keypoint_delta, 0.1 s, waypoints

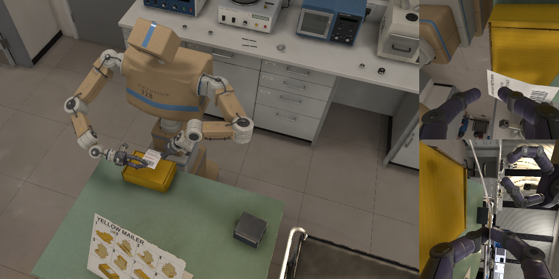R -292 1500 997, 97 14 -22, 14 -99 -4, 0, tips 0 -6 145, 0 6 145. L -204 1474 1062, -48 81 34, -33 19 -92, 21, tips 0 19 146, 0 -18 146. Base. Camera 2506, 1 79 61, 100 -1 0

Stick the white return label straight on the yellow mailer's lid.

R501500502498500496498500496t500513493i500479488 L500500500502499504499501496t500500500i500499500 B500500500
